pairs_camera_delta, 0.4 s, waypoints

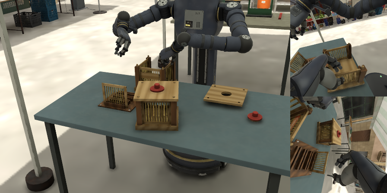R -143 -235 1668, -48 88 -1, 58 31 -75, 24, tips 15 27 124, 24 66 126, 7 66 125, -10 40 66, -21 39 59. L 132 -193 1775, 15 62 77, 96 9 -27, 23, tips 15 -27 124, 24 -66 125, 6 -65 125, -10 -39 62, -22 -40 57. Base. Camera 783, -5 -90 -44

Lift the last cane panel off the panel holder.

R: position x=-1 y=+62 z=-49 rotation rx=+1.8 ry=+26.1 rz=+11.1 grip=-1 thumb thumb_x=+0 thumb_y=+0 thumb_z=+0 index index_x=+0 index_y=+0 index_z=+0 middle middle_x=+0 middle_y=+0 middle_z=+0 ring ring_x=+0 ring_y=+1 ring_z=-1 little little_x=+0 little_y=+0 little_z=+0 | L: position x=+81 y=-24 z=-130 rotation rx=-0.6 ry=-23.5 rz=+5.9 grip=+1 thumb thumb_x=+0 thumb_y=+0 thumb_z=+0 index index_x=+0 index_y=-1 index_z=+0 middle middle_x=+0 middle_y=-1 middle_z=+0 ring ring_x=+0 ring_y=-1 ring_z=+4 little little_x=+1 little_y=+0 little_z=+2 | base forward=+0 left=+0 turn_left=+0.0
